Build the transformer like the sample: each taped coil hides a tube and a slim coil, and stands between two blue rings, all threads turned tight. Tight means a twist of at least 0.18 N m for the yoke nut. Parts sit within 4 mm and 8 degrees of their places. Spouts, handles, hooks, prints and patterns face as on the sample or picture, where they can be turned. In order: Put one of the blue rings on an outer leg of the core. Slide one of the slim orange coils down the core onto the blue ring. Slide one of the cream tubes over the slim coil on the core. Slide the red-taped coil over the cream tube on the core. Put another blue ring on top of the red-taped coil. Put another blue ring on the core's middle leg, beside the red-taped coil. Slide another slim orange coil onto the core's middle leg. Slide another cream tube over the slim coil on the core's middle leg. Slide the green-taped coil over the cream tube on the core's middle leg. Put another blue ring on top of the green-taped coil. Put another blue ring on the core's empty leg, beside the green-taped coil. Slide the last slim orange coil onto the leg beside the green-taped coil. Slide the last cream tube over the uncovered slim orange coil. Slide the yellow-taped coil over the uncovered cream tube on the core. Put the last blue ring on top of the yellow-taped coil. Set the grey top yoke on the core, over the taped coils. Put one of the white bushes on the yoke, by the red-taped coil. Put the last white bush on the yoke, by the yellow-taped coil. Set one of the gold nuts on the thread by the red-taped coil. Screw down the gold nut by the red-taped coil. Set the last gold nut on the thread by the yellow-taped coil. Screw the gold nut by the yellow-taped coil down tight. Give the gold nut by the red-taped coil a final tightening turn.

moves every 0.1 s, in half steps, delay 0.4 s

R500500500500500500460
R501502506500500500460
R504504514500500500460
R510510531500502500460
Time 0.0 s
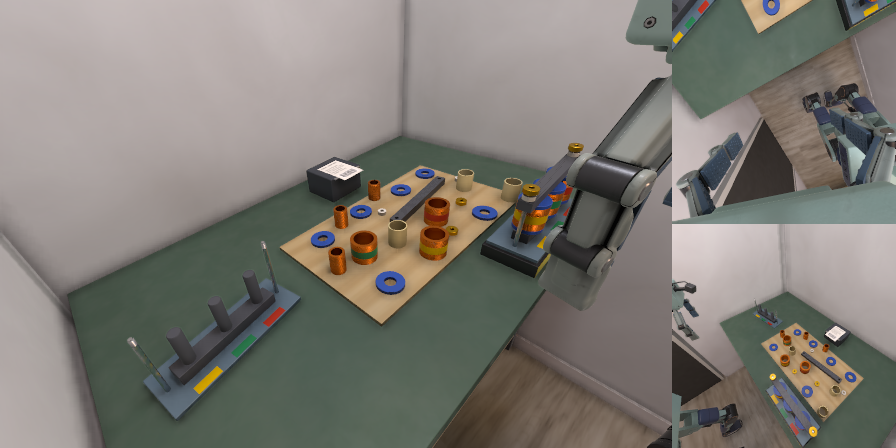C535 R544537290500600500587500550138e629449279

R514514551500502500460
R521520572
R525526588500502500500
R526528596
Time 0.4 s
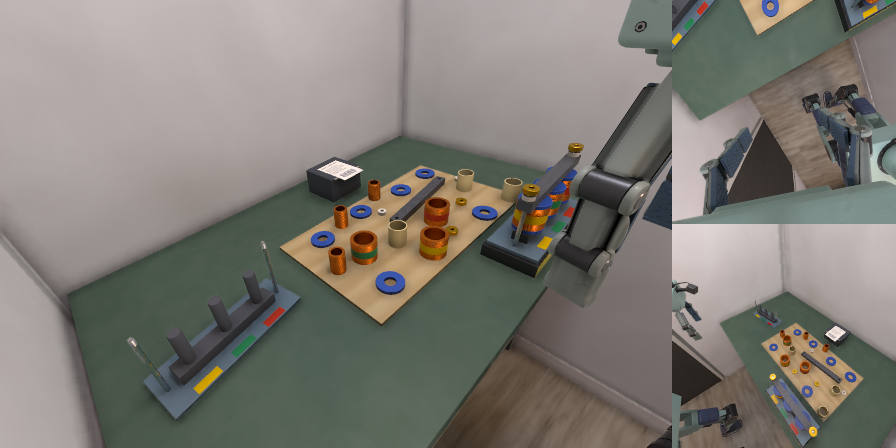C535 R544538292500600500587500550105e629449279

R528528597500504500500
R528530599
R529528601502502500500
R526528600502502500500
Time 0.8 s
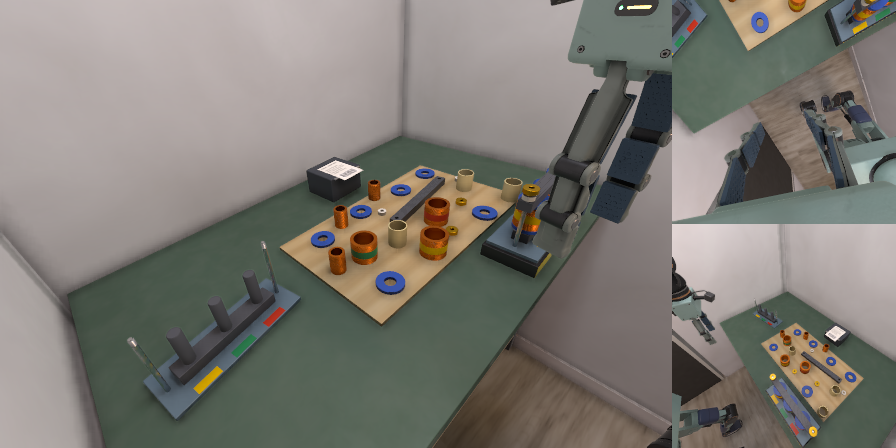C535 R549543309500600500588500548073e629450281

R526528598502504500500
R528530599
R528528599502502500500
R528528597502504500500
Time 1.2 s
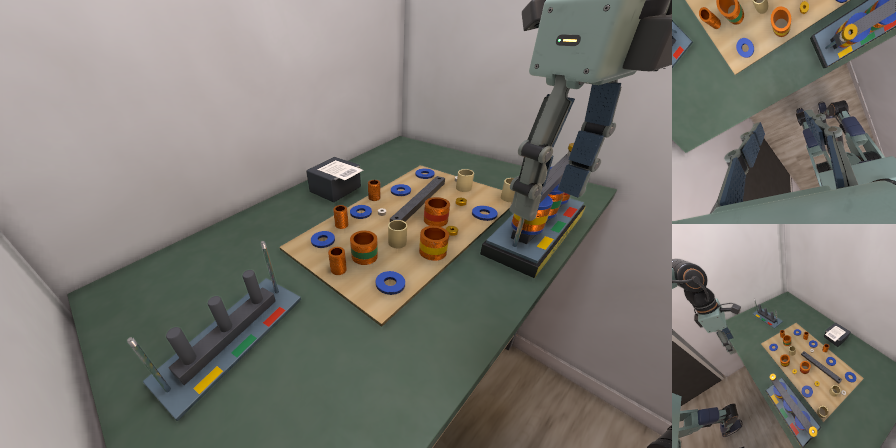C535 R555549331500600500588500547073e627451287

R528528599
R528530599
R528530599502502502500
R528530597502504502500
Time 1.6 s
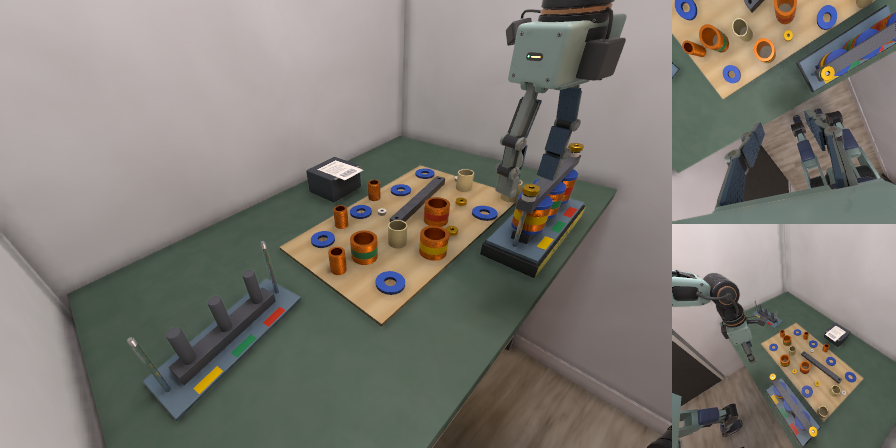C535 R562556353500600500590500545073e622454297

R528528597500504500500
R528528599500504500500
R526530600
R526536596502502500500
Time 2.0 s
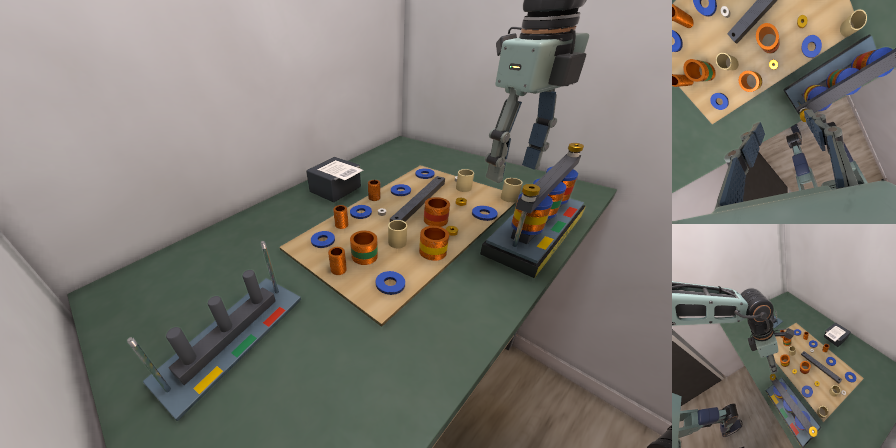C535 R568562375500600500590500543073e618459309

R525546592502502500500
R522560578502502500500
R518576562
R511580541502502502500
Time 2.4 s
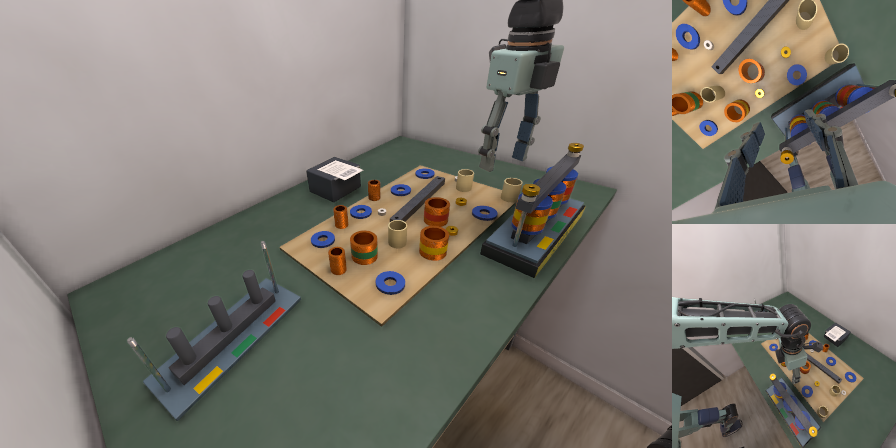C535 R574569397500600499591500541073e616469324

R507574521
R501556508
R500536502
R500518500
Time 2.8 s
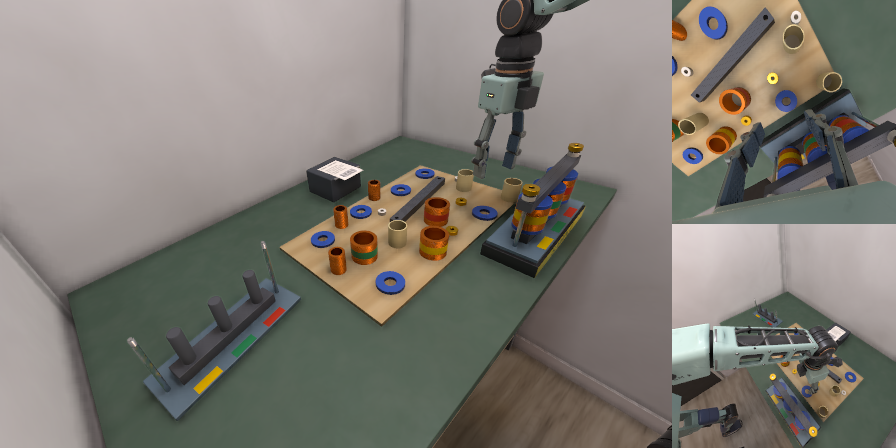C535 R579583413500600499592500540073e614482338

hold
hold
hold
R500508500
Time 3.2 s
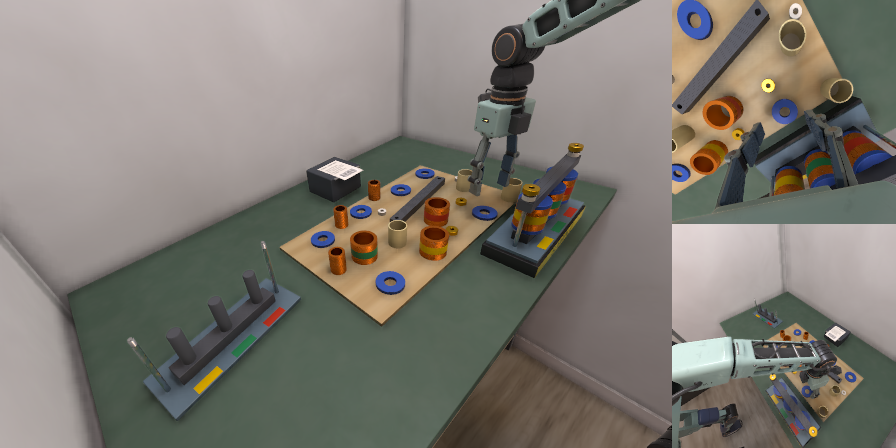C535 R579594414500600499592500539073e613489342

R500520500
R502538500
R502548500
R500552500
R500550500
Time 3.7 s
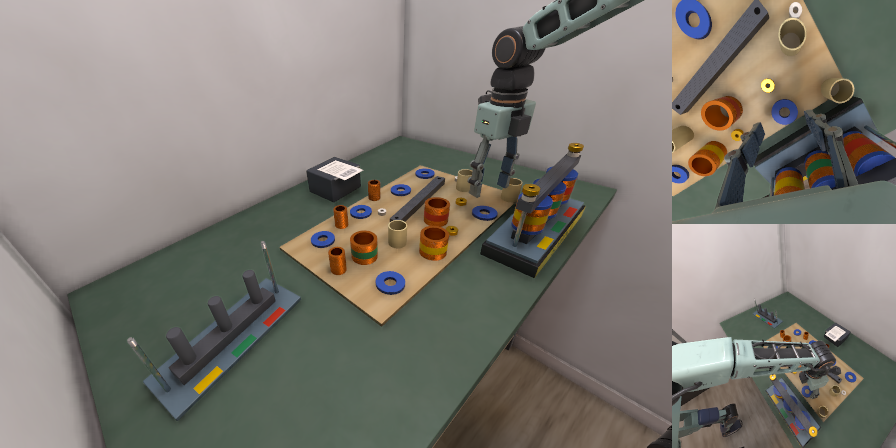C535 R579595414500600500592500539073e613489342

R500536500
R500520500
R500508500
hold
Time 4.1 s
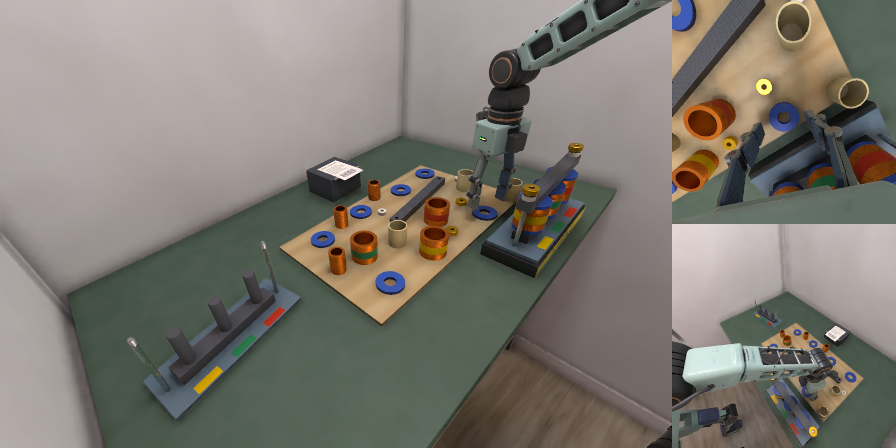C535 R579605414500600499592500539073e612493345

hold
R500500500500500500478
hold
hold
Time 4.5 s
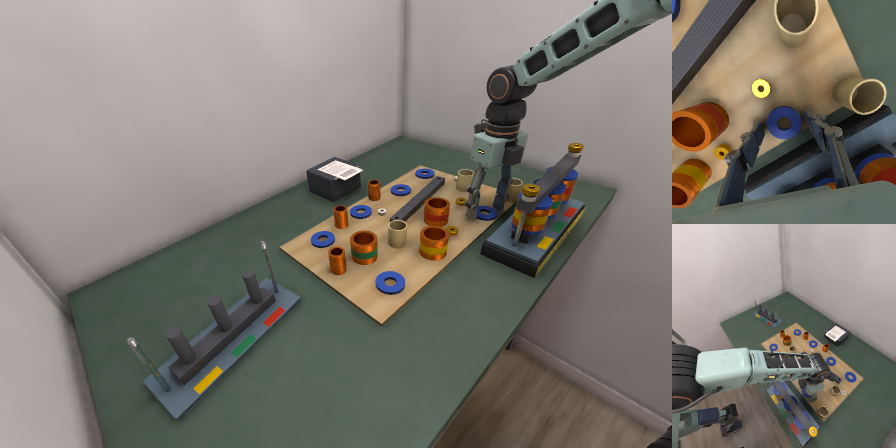C535 R579610414500600500592500539073e611496346

hold
hold
hold
R500496500
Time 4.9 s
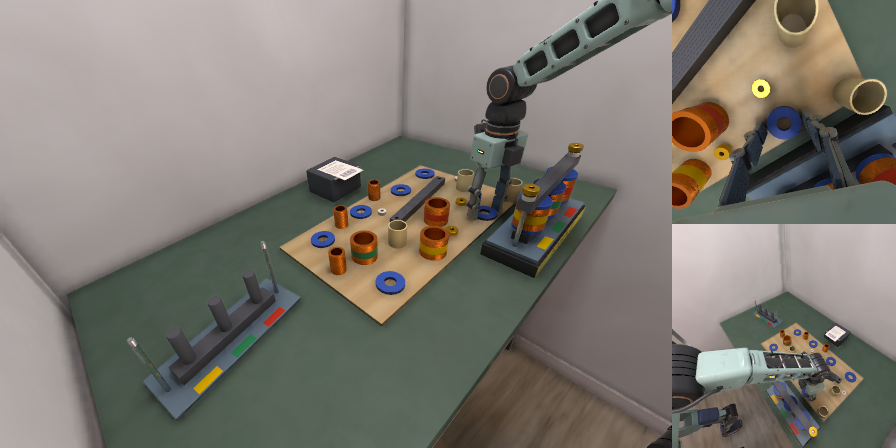C535 R579610414500600500592500539058e611496346

R500490500
R500478500
R500462500
R500446500
R500436500
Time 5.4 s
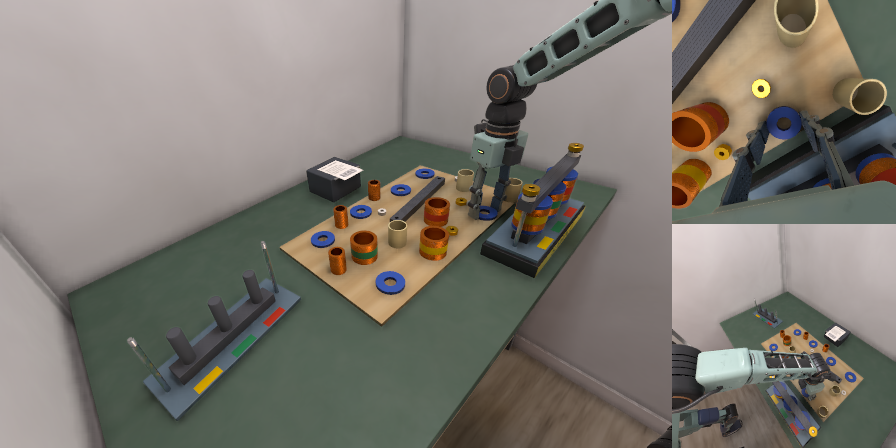C535 R579610414500600500592500539057e611496346

R500436500
R500442500500500498500
R500458500
R498472500
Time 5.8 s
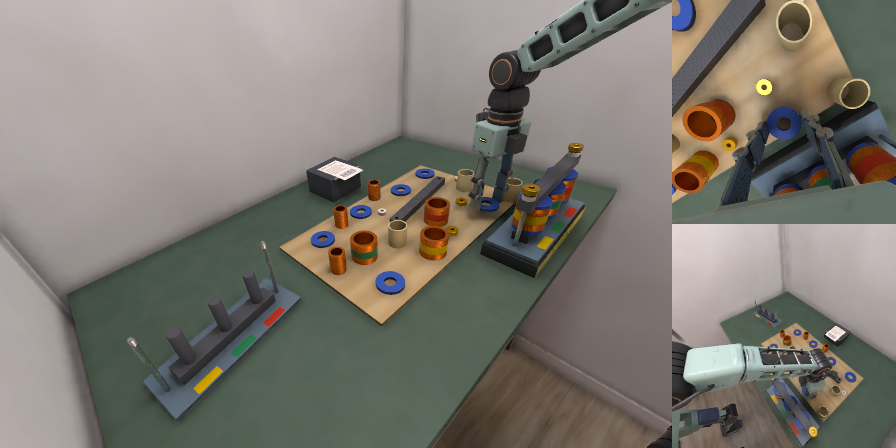C535 R579602414500600500592500539057e612492344

R500486500
hold
hold
hold
